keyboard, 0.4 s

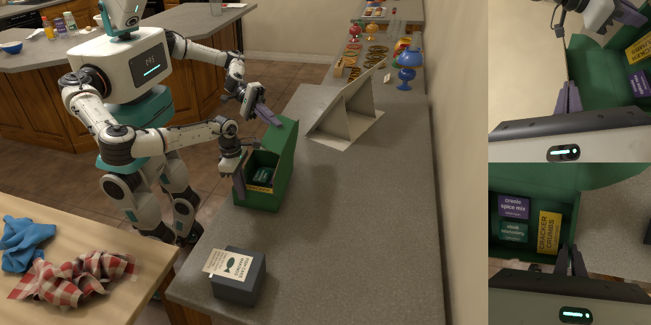R -53 725 813, 13 99 -4, -33 0 -94, 8. L 73 537 932, 55 27 -79, -31 94 11, 2. Base. Camera 781, -4 59 81, 100 7 0

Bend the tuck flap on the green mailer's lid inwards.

R> r3 z18 L> a3 f14 w2 k6 l17 z38
